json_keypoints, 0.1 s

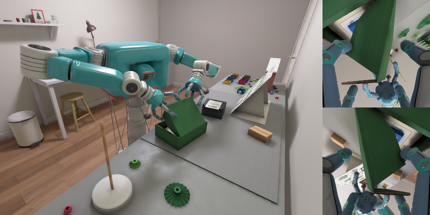R 450 -109 157, 23 74 -64, -93 35 8, 100, tips 0 -56 123, 56 0 123, 0 57 123, -56 0 123. L 447 18 162, 25 -73 -64, 92 38 -7, 99, tips 0 56 124, 56 0 123, 0 -56 123, -57 0 123. Base. Camera 901 -561 464, -67 60 -43, 66 75 2
{"right": {"points": [423.1, -197.4, 233.4, 506.1, -129.9, 152.6, 394.5, -87.8, 161.7], "thumb": [0.0, -56.3, 123.0], "index": [56.1, 0.0, 123.3], "middle": [0.0, 56.7, 123.3], "ring": [-56.4, 0.0, 123.0]}, "left": {"points": [416.4, 104.7, 238.6, 501.6, 40.4, 157.6, 391.6, -5.0, 165.8], "thumb": [0.0, 56.4, 123.6], "index": [56.4, 0.0, 122.7], "middle": [0.0, -56.4, 123.4], "ring": [-56.8, 0.0, 123.3]}, "base": [0.0, 0.0, 0.000]}

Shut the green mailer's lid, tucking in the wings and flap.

{"right": {"points": [422.1, -198.0, 231.1, 505.6, -128.7, 152.2, 392.7, -88.3, 159.7], "thumb": [0.0, -56.5, 123.0], "index": [55.2, 0.0, 122.9], "middle": [0.0, 57.1, 123.3]}, "left": {"points": [415.4, 106.0, 235.9, 501.0, 39.6, 156.8, 390.0, -4.2, 163.8], "thumb": [0.0, 56.6, 123.6], "index": [55.5, 0.0, 122.9], "middle": [0.0, -56.4, 123.3], "ring": [-57.1, 0.0, 123.3]}, "base": [-0.1, 0.0, 0.000]}
